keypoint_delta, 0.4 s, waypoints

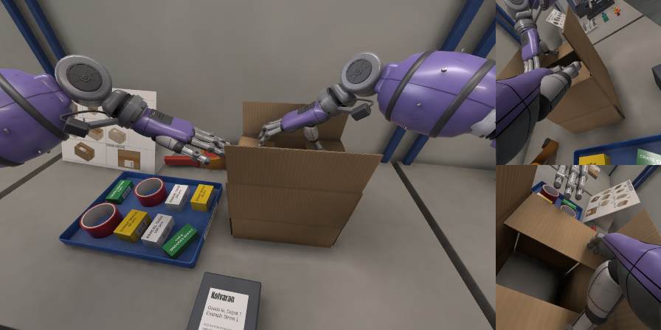R 113 301 404, 0 100 1, -96 0 29, 96, tips 14 -37 105, 21 130 107, 4 130 109, -13 131 104. L -134 284 328, 11 99 2, -99 11 -11, 29, tips 56 -104 75, 27 -143 97, 5 -153 102, -18 -145 97. Base. Head 2 40. Camera 505, 0 64 77, 100 0 0

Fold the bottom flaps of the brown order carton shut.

R501505501500500499500500497t500502502i500500500m501496501r500500500 L473483429527503502532488512t500500500i500500500m500500500 B500500500
